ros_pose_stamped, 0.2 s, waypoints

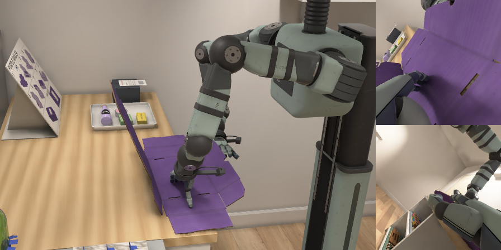R 254 -110 771, 10 66 -75, 12 74 66, 46, tips 50 67 70, 22 120 81, 6 130 85, -13 117 87. L 431 95 799, 0 1 -100, -2 100 1, 81, tips 13 31 88, 18 -112 88, 3 -114 87, -11 -111 88. Base. Camera 701 1270 1530, -21 -90 -39, -98 21 3
right_pose: {position: {x: 0.2537, y: -0.1097, z: 0.7712}, orientation: {x: 0.075, y: 0.932, z: 0.354, w: 0.023}}
right_gripper: {position: 0.0458}
right_thumb: {thumb_x: 0.0502, thumb_y: 0.0665, thumb_z: 0.0704}
right_index: {index_x: 0.0223, index_y: 0.1201, index_z: 0.0814}
right_middle: {middle_x: 0.0055, middle_y: 0.1297, middle_z: 0.0849}
right_ring: {ring_x: -0.0129, ring_y: 0.1173, ring_z: 0.0870}
left_pose: {position: {x: 0.4310, y: 0.0950, z: 0.7988}, orientation: {x: -0.009, y: 1.000, z: 0.004, w: 0.000}}
left_gripper: {position: 0.0806}
left_thumb: {thumb_x: 0.0126, thumb_y: 0.0315, thumb_z: 0.0883}
left_index: {index_x: 0.0178, index_y: -0.1119, index_z: 0.0881}
left_middle: {middle_x: 0.0033, middle_y: -0.1144, middle_z: 0.0875}
left_ring: {ring_x: -0.0107, ring_y: -0.1114, ring_z: 0.0877}
base: {forward: 0.0000, left: 0.0000, turn_left: 0.000}

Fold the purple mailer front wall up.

right_pose: {position: {x: 0.2631, y: -0.1178, z: 0.7924}, orientation: {x: 0.076, y: 0.954, z: 0.288, w: 0.018}}
right_gripper: {position: 0.0467}
right_thumb: {thumb_x: 0.0505, thumb_y: 0.0675, thumb_z: 0.0709}
right_index: {index_x: 0.0224, index_y: 0.1201, index_z: 0.0813}
right_middle: {middle_x: 0.0040, middle_y: 0.1333, middle_z: 0.0798}
right_ring: {ring_x: -0.0128, ring_y: 0.1220, ring_z: 0.0814}
left_pose: {position: {x: 0.4300, y: 0.0965, z: 0.7899}, orientation: {x: -0.008, y: 1.000, z: 0.027, w: -0.005}}
left_thumb: {thumb_x: 0.0129, thumb_y: 0.0313, thumb_z: 0.0891}
left_index: {index_x: 0.0172, index_y: -0.1083, index_z: 0.0909}
left_middle: {middle_x: 0.0029, middle_y: -0.1058, middle_z: 0.0955}
left_ring: {ring_x: -0.0107, ring_y: -0.1112, ring_z: 0.0879}
base: {forward: -0.0001, left: 0.0001, turn_left: 0.000}
